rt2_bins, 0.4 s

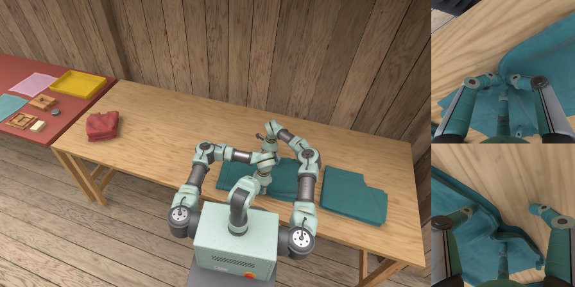R 629 -93 17, 0 0 -100, 43 -90 0, 99, tips 0 -57 147, 50 29 147, -50 29 146. L 401 -71 27, -1 0 -100, 9 100 0, 5, tips 0 12 143, 7 -4 142, -10 -5 143. Base. Camera -390 -35 1226, 66 16 -74, 20 -98 -3

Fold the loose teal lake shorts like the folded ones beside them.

0 128 128 127 128 128 128 146 128 144 127 109 117 126 148 116 126 128 128 128 128 128 128 229 128 128 128 128 128 128 128 128 128 128 128 128
